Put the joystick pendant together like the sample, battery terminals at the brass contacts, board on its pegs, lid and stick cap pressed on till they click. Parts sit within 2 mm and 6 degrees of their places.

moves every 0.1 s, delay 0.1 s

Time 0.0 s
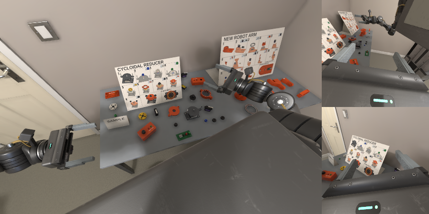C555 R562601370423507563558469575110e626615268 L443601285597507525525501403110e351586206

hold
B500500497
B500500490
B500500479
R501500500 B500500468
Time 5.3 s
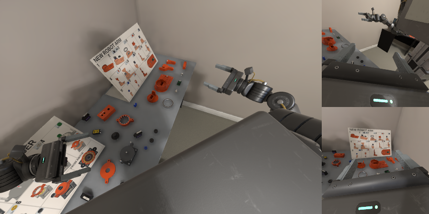C555 R562601370423507563558469575110e626615268 L437607275593509535535500406110e350582194

L474526464499489503495
L473527464498489503500
L473526464498489503492
L473525462498489503500
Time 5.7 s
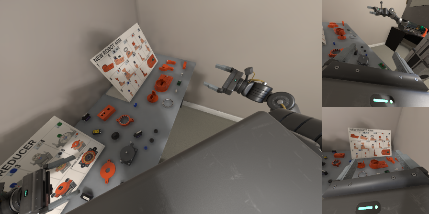C555 R562601370423507563558469575110e626615268 L426618259585514550551500414102e351568176

L473523460498490502497
L474521459498491502500
L476519458498491503500
L477516456498492503500
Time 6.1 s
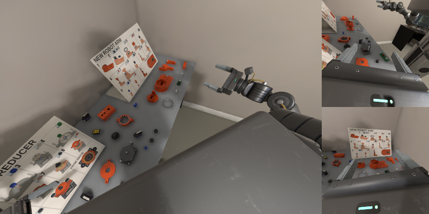C555 R562601370423507563558469575110e626615268 L414628242576519562563500422099e353555169

L477515455497493502495
L477514455497494502500
L476513455497494502497
L474512455497494503500
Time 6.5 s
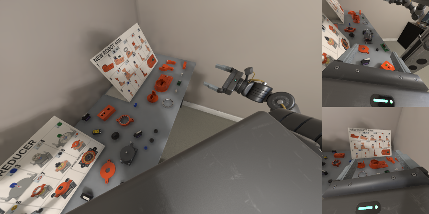C555 R562601370423507563558469575110e626615268 L404634222569525569571500429091e354548167

L473512457497494503497
L470513459497494503500
L467513462496494503496
L462514467495495503500
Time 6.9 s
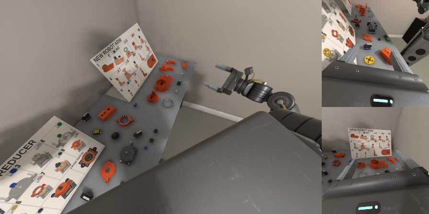C555 R562601370423507563558469575110e626615268 L391639203561531573576501436084e354549165

L457516474494495504496
L452517485494495504500
L449517495494496504497
L448517504494496505500
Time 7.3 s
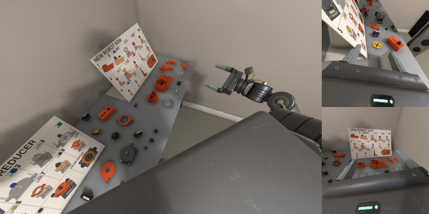C555 R562601370423507563558469575110e626615268 L372645193554541573580500440077e355558164

L448517510494496505500
L450517514494496504500
L453517515494495504500e504518500
L454516515494494504500e504512498
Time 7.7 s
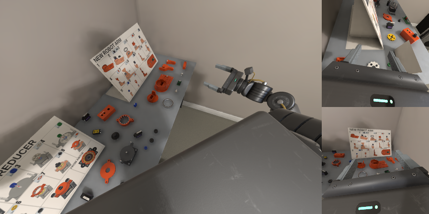C555 R562601370423507563558469575110e626615268 L351652197549552571582500443077e356568165

L455516511493493504500e503512500
L457516504494490504500e506518499
L459516495494488504500e509523496
L467513486496489503500e513528494
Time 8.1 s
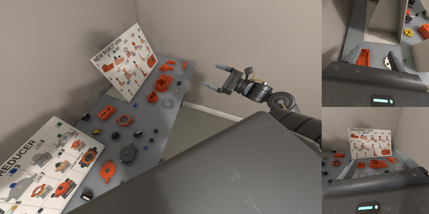C555 R562601370423507563558469575110e626615267 L333659199538561570588499453077e358575164

L475509483497491502500
L483506485498493501500
L489504490
L493502495500497500500
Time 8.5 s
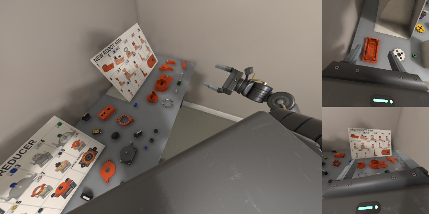C555 R562601370423507563558469575110e626615268 L323662192529564571593500462077e363585162

L496501498
L498501499
hold
L500500500
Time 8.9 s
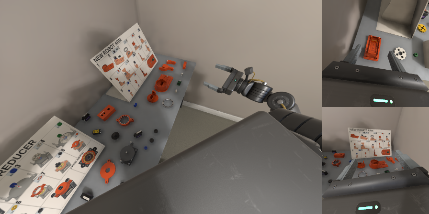C555 R562601370423507563558469575110e626615268 L322662191528564571593500464077e365588161

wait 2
L502507508
L504515516
L506520521500501500500
L506522522
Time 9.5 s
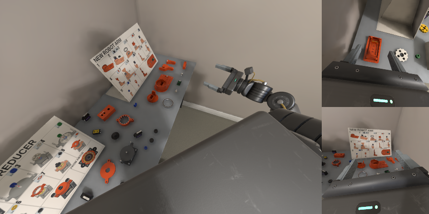C555 R562601370423507563558469575110e626615268 L323666195528564571593500464077e364589163

L504519516
L503516509
L502514505
L501513503
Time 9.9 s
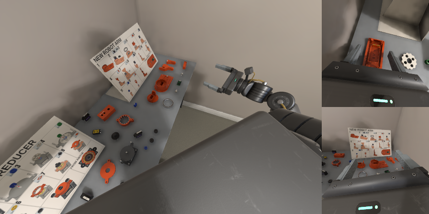C555 R562601370423507563558469575110e626615268 L325674201528564571593500463077e364593168

L500508501
hold
L500500500
L500500500500500500460
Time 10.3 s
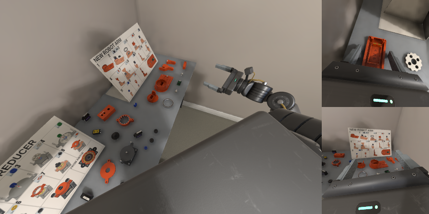C555 R562601370423507563558469575110e626615268 L325678202528564571593500463077e365597169

L500500500500500500460
L500500500500500500460
L500500500500500500460
L500500500500500500460
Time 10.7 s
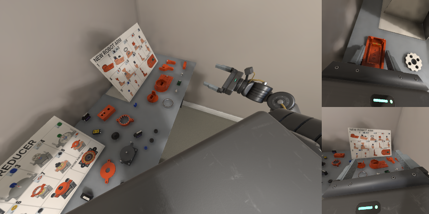C555 R562601370423507563558469575110e626615268 L325678202528564571593500463057e365597169

L500500500500500500490
L500500500500500500490
L500500500500500500490
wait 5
L501488499
L503476498500501500500
L512468490500503500500
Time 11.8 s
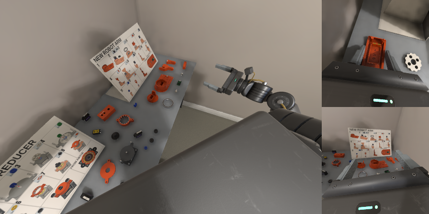C555 R562601370423507563558469575110e626615268 L325676202528564571593500463057e365595168

L525466481501504499500
L533465477502505499500
L538466477502506499500
L541468480501507499500
